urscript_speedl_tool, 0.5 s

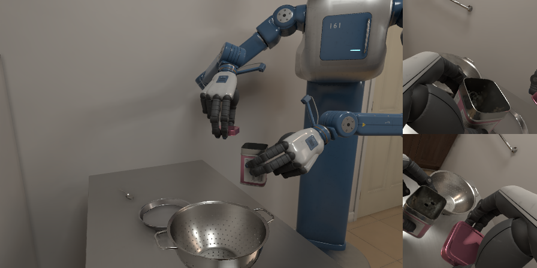R 79 179 845, 0 100 0, -39 0 -92, 74, tips 22 16 177, 34 111 178, 10 111 178, -14 61 79, -31 60 72. L 165 262 748, -78 53 33, 39 1 92, 66, tips 22 -22 177, 33 -110 177, 8 -109 178, -15 -61 79, -31 -59 72. Camera 1324, 0 22 97, 100 1 0

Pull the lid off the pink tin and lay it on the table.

speedl(in_tool([-0.063, -0.031, 0.214, 0.00, 0.00, 0.00]), a=5) # right
rq_move(144) # right
set_thumb([0.000, 0.000, 0.000]) # right
set_index([0.000, 0.000, 0.000]) # right
set_middle([0.000, 0.000, 0.000]) # right
set_ring([0.000, 0.000, 0.000]) # right
set_little([0.000, 0.000, 0.000]) # right
speedl(in_tool([-0.001, -0.001, 0.000, 0.00, 0.00, 0.00]), a=5) # left
rq_move(158) # left
set_thumb([0.000, 0.000, 0.000]) # left
set_index([0.000, 0.000, 0.000]) # left
set_middle([0.000, 0.000, 0.000]) # left
set_ring([0.000, 0.000, 0.000]) # left
set_little([0.000, 0.000, 0.000]) # left
